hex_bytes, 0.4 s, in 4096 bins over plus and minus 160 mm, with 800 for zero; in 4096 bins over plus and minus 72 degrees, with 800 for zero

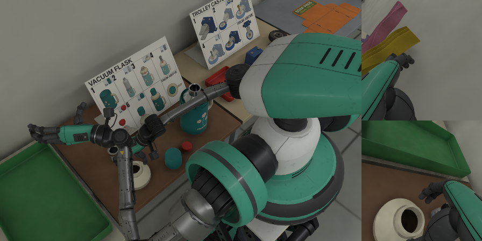R -199 1038 614, 0 100 0, -98 0 -17, 76, tips 15 1 124, 24 92 125, 6 92 125, -10 41 66, -21 39 59. L -388 729 610, -66 2 75, 75 14 65, 96, tips 15 36 106, 21 -130 107, 4 -130 108, -13 -131 105, -30 -123 86. Base. Camera 1130, -1 78 62, 100 2 0

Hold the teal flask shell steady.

80B8099108008008003CC80081A8007F47D78008017DB801800800800800800800800800800800800800000800800800800800800800800800800800800800800800800800800
